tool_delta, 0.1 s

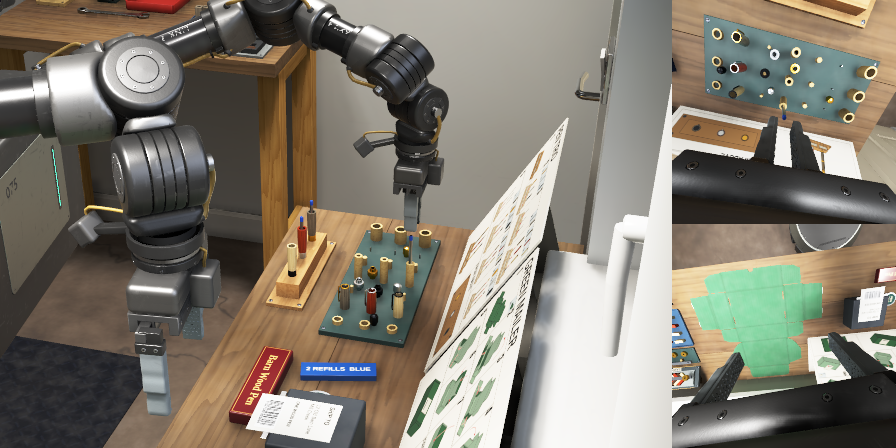R -150 639 837, 0 100 0, 14 0 99, 110. L 131 884 1545, 0 100 -1, 26 1 97, 18. Base. Camera 1022, 0 50 87, 100 -1 0

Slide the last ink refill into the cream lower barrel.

R500500500 L500500509500500500500 B500500500
